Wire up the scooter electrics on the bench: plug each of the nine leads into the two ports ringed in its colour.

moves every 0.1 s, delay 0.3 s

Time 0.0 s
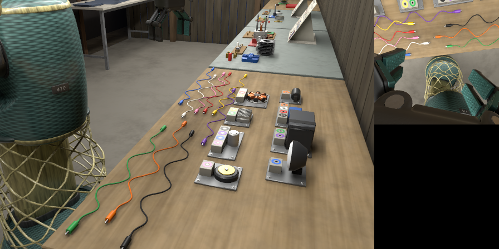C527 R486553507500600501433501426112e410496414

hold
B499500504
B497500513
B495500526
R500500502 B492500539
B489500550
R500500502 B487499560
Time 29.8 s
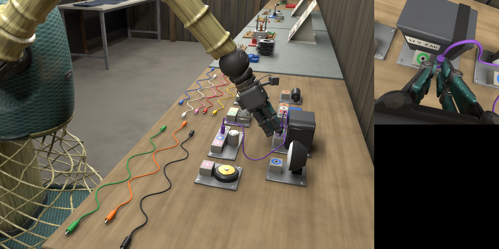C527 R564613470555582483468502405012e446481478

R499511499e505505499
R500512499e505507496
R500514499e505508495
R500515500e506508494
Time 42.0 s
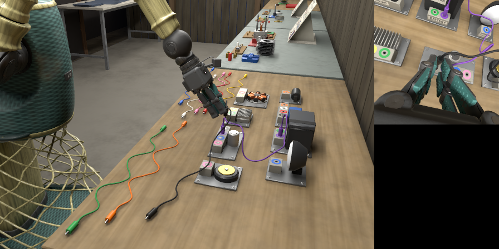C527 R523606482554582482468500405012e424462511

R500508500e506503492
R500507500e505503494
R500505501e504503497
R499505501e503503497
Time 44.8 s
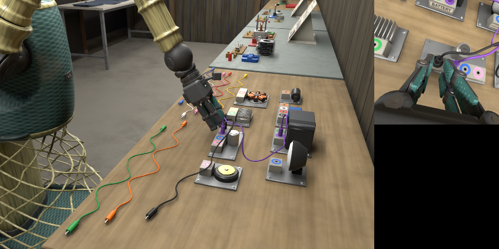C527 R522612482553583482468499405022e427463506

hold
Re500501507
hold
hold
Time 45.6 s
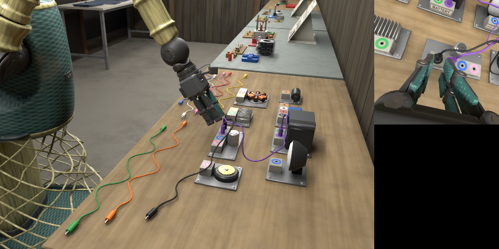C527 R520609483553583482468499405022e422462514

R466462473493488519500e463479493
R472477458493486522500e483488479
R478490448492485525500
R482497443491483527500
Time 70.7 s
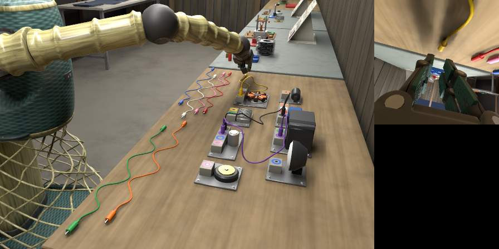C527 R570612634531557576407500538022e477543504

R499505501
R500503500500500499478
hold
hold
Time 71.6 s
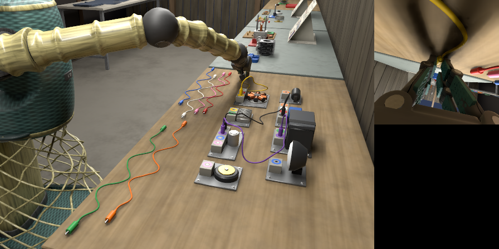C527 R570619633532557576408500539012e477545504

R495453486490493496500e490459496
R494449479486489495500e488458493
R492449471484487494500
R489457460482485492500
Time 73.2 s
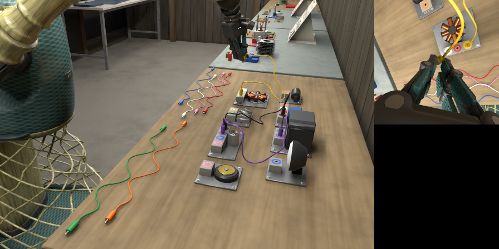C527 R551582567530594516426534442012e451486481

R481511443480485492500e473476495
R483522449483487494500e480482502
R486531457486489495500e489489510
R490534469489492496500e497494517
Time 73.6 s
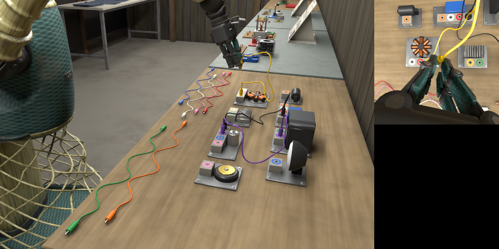C527 R542582542542591495449519416012e438473476

R493531480492494497500e502499519
R496522489495497498500e504502514
R497514494e504503506
R499506498e502501502
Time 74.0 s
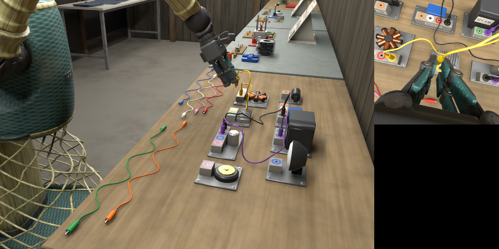C527 R536594523552584484466503406012e432468478

Re501500501
hold
hold
R500507500499500501500
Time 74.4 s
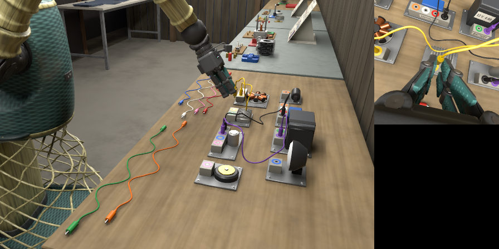C527 R535601519554582482468500405012e433468482

R500514500
R500518500499500501500
R500517500
R500514500
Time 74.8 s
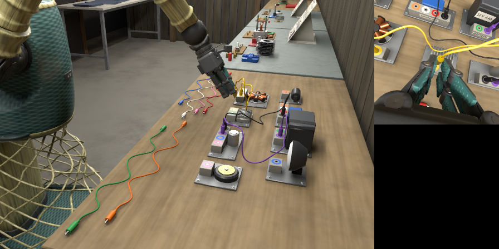C527 R535602520553583481468499405012e434469483

R500511500
R500509500e505505502
R500508500e505505501
R500507501e504504502
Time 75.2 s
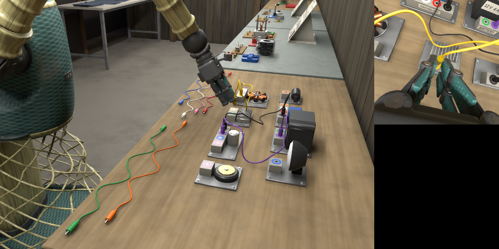C527 R535610520552583481468498405012e438472487

R500505501e503503502
R499506500
R499507500
R500508499
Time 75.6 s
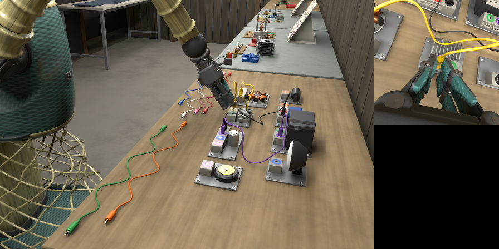C527 R536612520553583481468498405012e439473488

R500509499
R500510500500500502500
R500509500
hold
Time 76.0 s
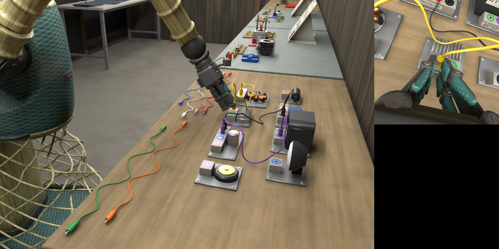C527 R535614520554582480468498405012e440474489

hold
R500505500
R500502500
R500500500
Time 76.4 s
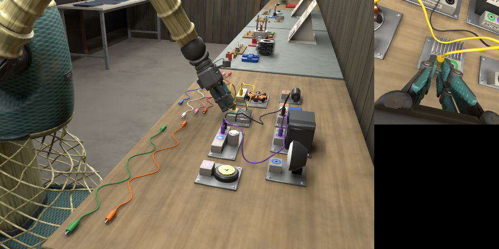C527 R535614520554582480468498405012e440474490

R500498500
hold
hold
R500498500500500500510
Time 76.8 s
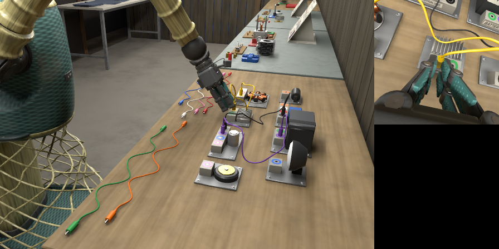C527 R535614520552583480468498405012e440474489

hold
hold
hold
R497495501
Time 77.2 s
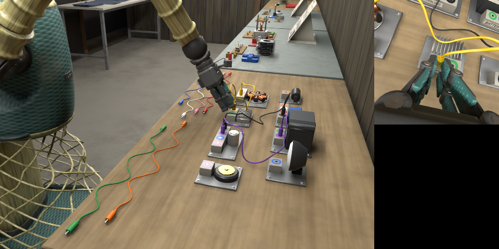C527 R535614520552583481468498405020e440474488

R490486503
R485476506498498502500e484486490
R482471508496493508500e485489477
R485473507493489514508e495501458
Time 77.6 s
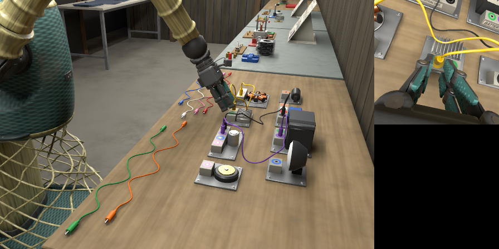C527 R535612520552583481468498405022e437472488

R489478506490484519500e509517447
R492484504489482523500e514520464
R494486504488481525500e514516487
R493486506487479526500
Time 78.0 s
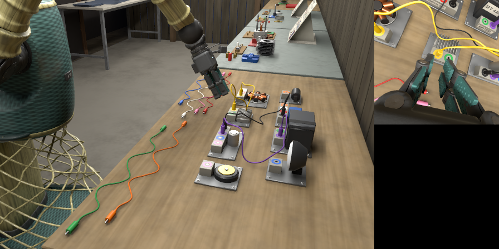C527 R528601523545587480478489403022e434469478

R493487506487479526500
R494490504487479526500
R492491505487480526500e520518517
R491494506487480526500e521519521
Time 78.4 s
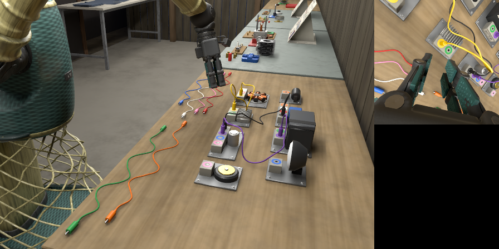C527 R525594525519594472513470406030e440477469

R492504504487480525500e522520526
R493512503487479525500e523523529
R494517503486479526500e523527531
R495519502487480525500e522528532
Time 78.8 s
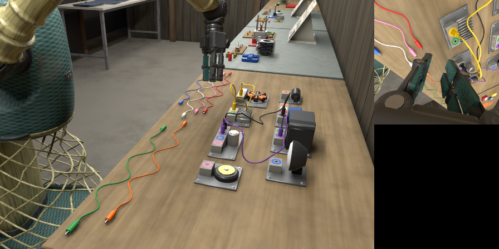C527 R521590526494590456553466423030e448484476

R496520502488481524500e517523537
R496520502488482522500e509513548
R496519502490485518500e505510545
R497517502493490512500
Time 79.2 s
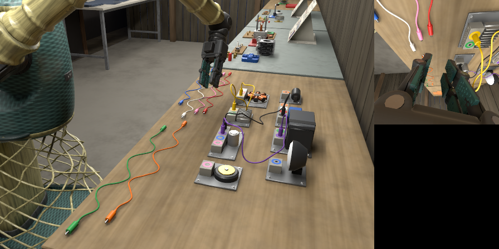C527 R518598527479572434587483453030e459497493

R497515500497495505500
R498511499
R498505500500500500500
hold
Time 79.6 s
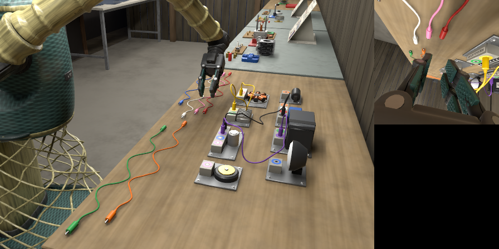C527 R517605528477558422596499471030e460500505

hold
hold
R500508501500502500492
R500517502500504500500
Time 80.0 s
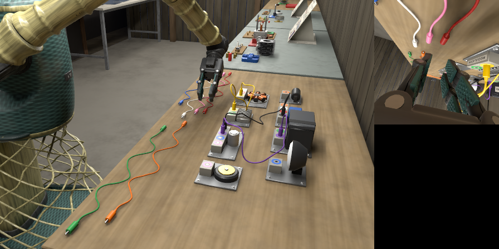C527 R516608528477557421596500472030e461502506

R500522501
R500519501e507513501
R499515501
R500511500
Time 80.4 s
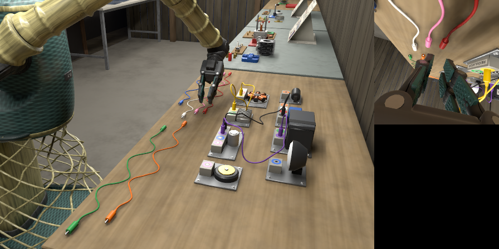C527 R516611529475557422595500470022e463504507

R500506500
R500503500500500500478
hold
hold
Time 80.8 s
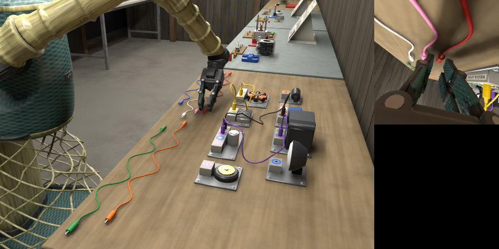C527 R516619529474557422595500469022e465509508

hold
hold
Re504505490
Re507510482
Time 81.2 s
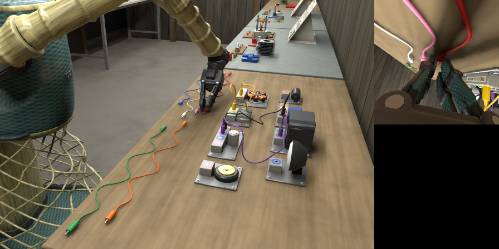C527 R516619529474557422595500469012e465509508

R500501500e507512479
R500497501501501499500e507512478
R501486504501502498500e502504480
R503473507503505494500e495489486
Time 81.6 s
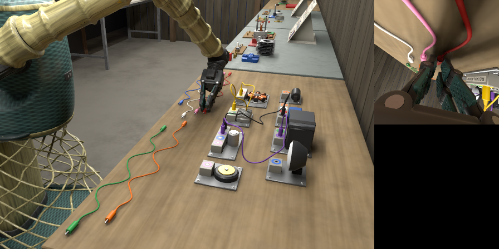C527 R516619529475557422595500469012e467513502

R505463510507511486500e488474486
R507457513510517479500e483466482
R510459513512520476500e481467479
R513466515513521475500e481471480
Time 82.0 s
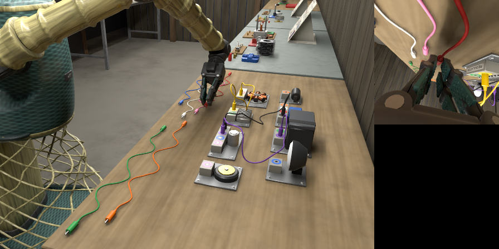C527 R517611531475562426593494464012e467512496

R516474516514522474500e483475482
R518479517514521473500e484477484
R519485517514521473500e485479487
R520490518513521474500e486482491
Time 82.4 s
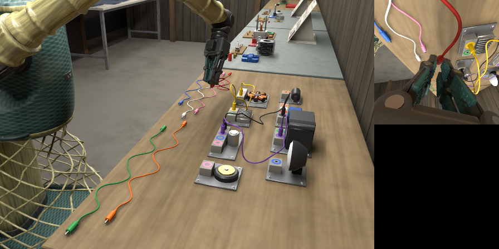C527 R522595537482582446571473435012e460498488

R521495519513521474500e486483495
R522498519514521473500e487483500
R522502520514521473500e487484507
R523506522514521473500e489485517
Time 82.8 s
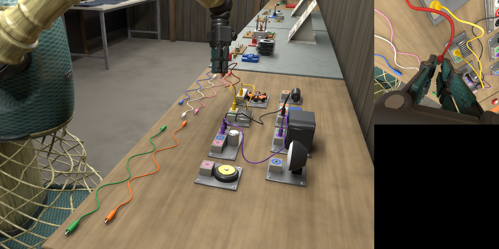C527 R532588546506595468528468409012e452488483

R524512523513520474500e491488528
R523517523511518476500e494492538
R520523520509515480500
R515525516507511485500
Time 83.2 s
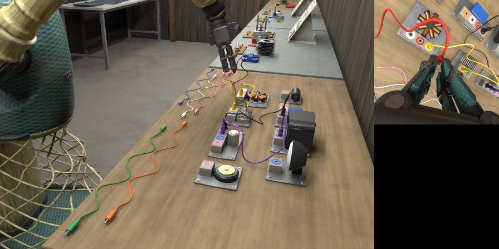C527 R542590556536591481487485402012e447481490

R509520510504506492500
R505513505
hold
R501502500
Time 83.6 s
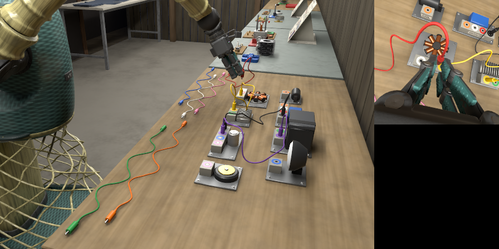C527 R548599563551584482468499405012e446481503

hold
hold
hold
R500508500500500499500
R500515500e504505506
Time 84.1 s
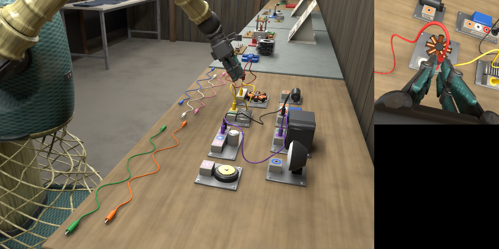C527 R550601563552584483468500405012e447483507

R500519501500500499500e505507506
R500518500e505507506
R499515500e504506506
R499512501e503504505
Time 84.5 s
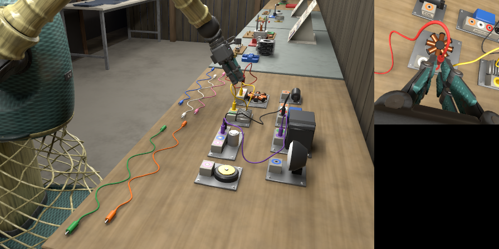C527 R550606563553583483468501405012e449484509

R500510500e502504504
R500508500e502503502
R500506500e502503501
R500506501e502503502
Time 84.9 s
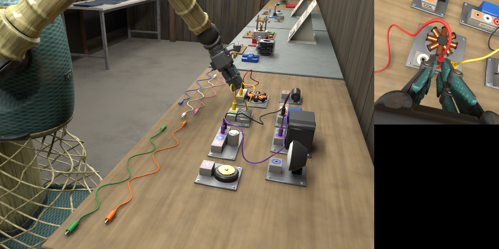C527 R550611564553583483468501405012e450486511

R499508500e502503501
R499509500e502503500
R500510499
R500511499
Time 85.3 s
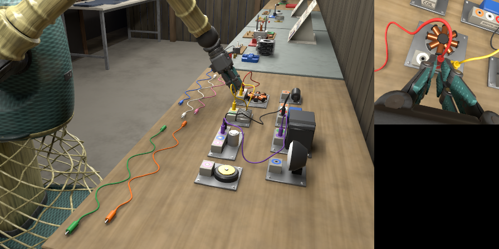C527 R549613563554582482468501405012e450487513

R500513500501500502500
R500513500
hold
R500511500
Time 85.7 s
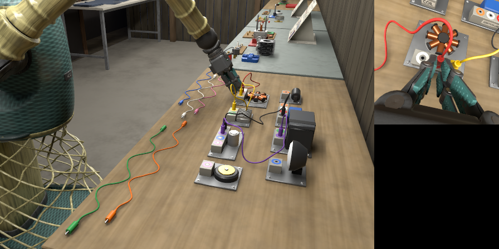C527 R549614563555582483468501405012e450488514

R500507500
R500503500
R500500500
R500498500
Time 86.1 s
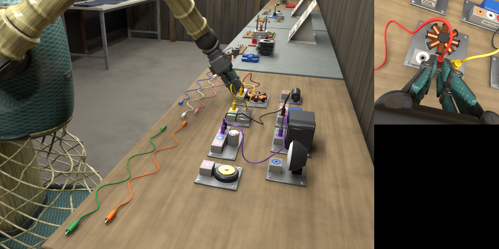C527 R549615563555581482468501405012e450487514

hold
hold
R500498500500500500510
hold
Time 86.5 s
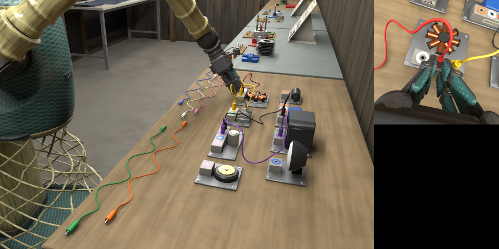C527 R549614563553583483468501405012e450488513

R500499500
hold
R496495502
R490485503e492489497
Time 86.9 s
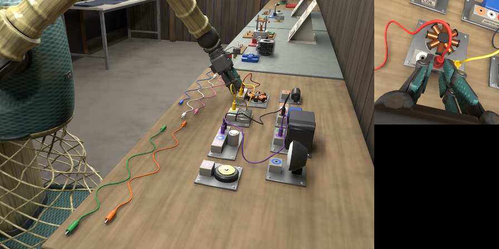C527 R549614563553583483468501405022e451488512

R483472506502502501508e487482490
R477462510506505503500e484479480
R477458519513510507500e489484472
R482460531520516510500e500496468
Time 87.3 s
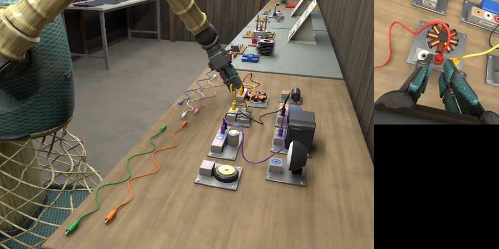C527 R547609564553583483468501405022e449485512

R491469540524519513500
R501484544525520514500
R508494545527520514500e526530485
R511500543527520514500e528535486
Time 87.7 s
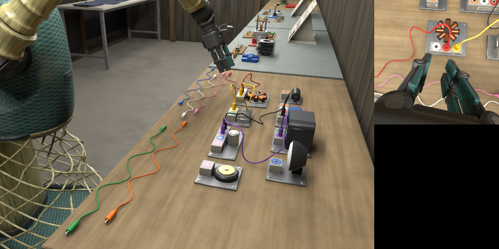C527 R538592575542591494450517415030e444479501

R513502540527520514500e526536488
R512503541527520513500e524536490
R511504542527521513500e523536491
R511505540526521514500
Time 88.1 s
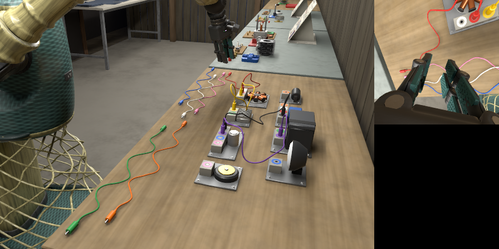C527 R541589593524595521423531444030e454490495

R512508541527521514500
R512512543527520513500
R512518544526520512500e520543501
R511523545525519512500
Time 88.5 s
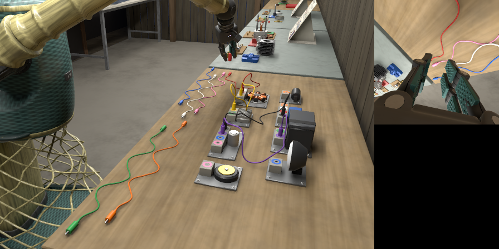C527 R546591613516583553404526488030e465508493

R509527541522517511500
R508527534517513508500
R506521524511508504500
R503515516
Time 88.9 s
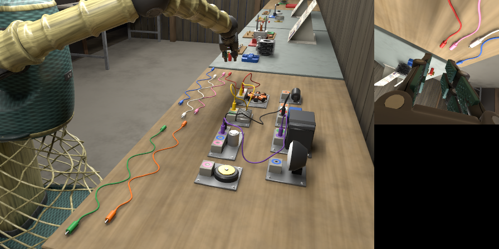C527 R551601632520564574403506521030e473526496

R502508508
R501503503
hold
hold
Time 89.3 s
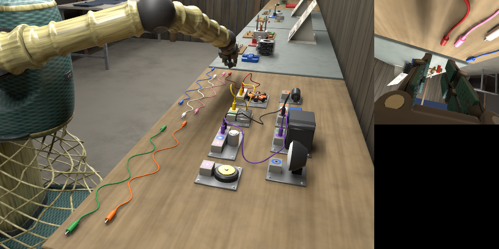C527 R553607639523558578404500528030e475534500

hold
R499509503500502500492
R499519505500503500500
R498523505
R500520502
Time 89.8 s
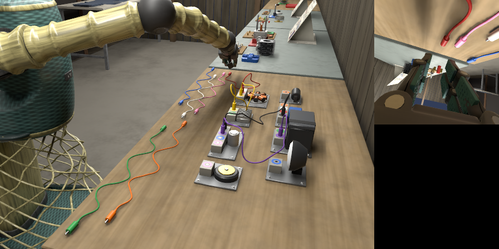C527 R553607640523557578404500528030e475535500

R500515499
R500511499
R500507500
R500503500500500500478
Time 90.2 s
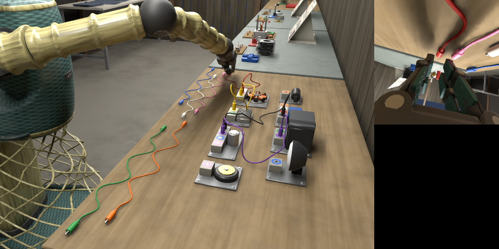C527 R552616641525557578405500531022e476538503

hold
hold
hold
R500499500
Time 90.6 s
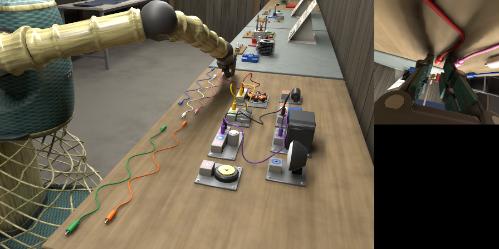C527 R552619641525557578405500531014e477540503

R499489497499499500500e499494496
R498475494498498499500e496482493
R497459490494496497500e492467495
R497449487490493495500e488457497
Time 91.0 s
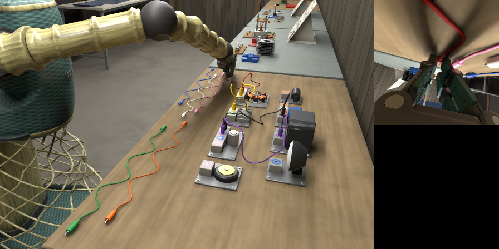C527 R552619641525558578405500531012e476540503

R499446479487490494500e486456494
R503447468485488493500e485459490
R508458454483486492500
R513472444481484491500
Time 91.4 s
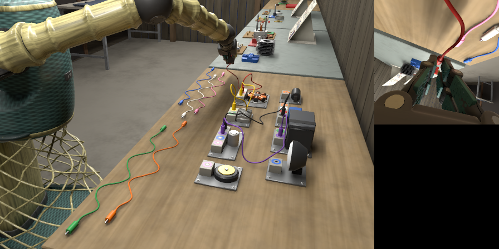C527 R551600636523564573403509523012e473528501

R516485439479483491500e493484483
R517493437478483490500e494487486
R518496435476482489500e493487489
R517497435475481488500e492485492
